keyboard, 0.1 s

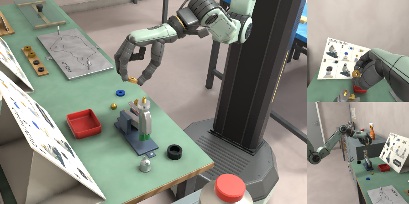R -28 510 798, -30 89 -35, -94 -34 -6, 24, tips 20 34 149, 30 78 150, 8 77 149, -13 51 68. Base. Camera 747, 3 60 80, 100 -5 0

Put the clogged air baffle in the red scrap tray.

> a16 r1 w6 k3 e1 j2 x15
